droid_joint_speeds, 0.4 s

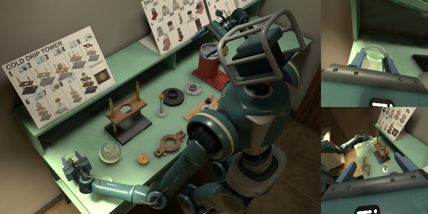R joints 54 46 -13 128 -79 80 -5, 380 -115 445, 30 83 -46, 95 -30 8, 110. L joints 9 33 22 64 -84 43 -77, 556 533 72, 94 -18 -28, -18 -98 0, 52. Torso joints 377. Base. Camera -279 780 1244, 48 -48 -74, -70 -71 0

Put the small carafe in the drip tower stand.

[-0.11, 0.10, 0.09, 0.03, 0.01, -0.01, 0.02, 0.36, -0.05, 0.05, -0.02, 0.14, -0.04, -0.03, 0.17, 0.65, 0.000, 0.000, 0.000, 0.000]
